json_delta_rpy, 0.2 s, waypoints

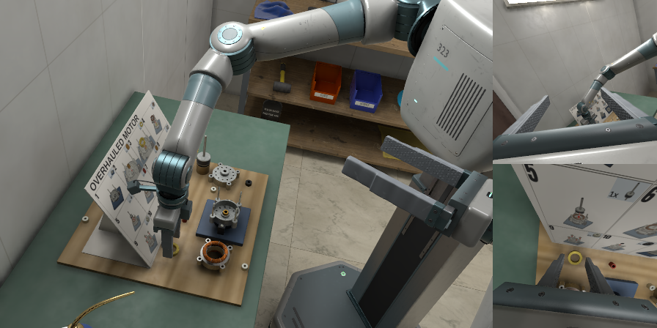R 673 -109 865, -1 0 -100, -50 -87 0, 52. L 460 190 1391, 48 -87 -7, -85 -45 -27, 128. Base. Camera 840 540 1783, -34 -65 -68, -93 35 13

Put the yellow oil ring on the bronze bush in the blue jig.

{"right": {"position": {"x": -0.2, "y": 0.4, "z": -16.7}, "rotation": {"roll": 0.3, "pitch": -0.1, "yaw": 0.0}}, "left": {"position": {"x": 0.0, "y": -0.4, "z": 0.0}, "rotation": {"roll": 0.0, "pitch": -0.1, "yaw": 0.0}}, "base": {"forward": 0.1, "left": -0.6, "turn_left": 0.0}}
